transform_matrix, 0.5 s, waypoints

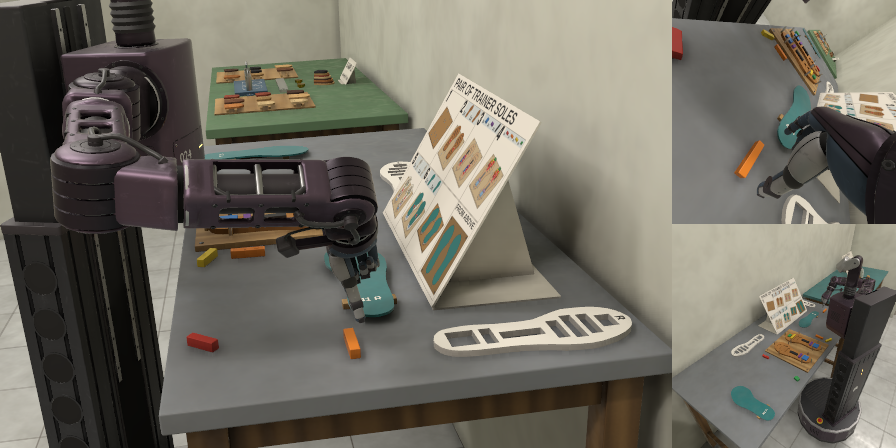R 437 -263 71, 16 6 -99, -35 94 0, 50, tips 13 -3 105, 13 82 105, 6 37 62, -8 34 56, -18 33 50. Base. Camera 628 -1138 502, -22 91 -34, 98 21 -5
matrix: -0.922 -0.353 0.159 0.437 -0.348 0.936 0.058 -0.263 -0.169 -0.002 -0.986 0.071; gripper: 0.050; thumb: 0.013 -0.003 0.105; index: 0.013 0.082 0.105; middle: 0.006 0.037 0.062; ring: -0.008 0.034 0.056; little: -0.018 0.033 0.050
base: 0.000 0.000 0.000

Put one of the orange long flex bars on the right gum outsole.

matrix: -0.923 -0.348 0.162 0.431 -0.343 0.937 0.061 -0.265 -0.173 0.001 -0.985 0.016; index: 0.013 0.082 0.106; ring: -0.008 0.034 0.055
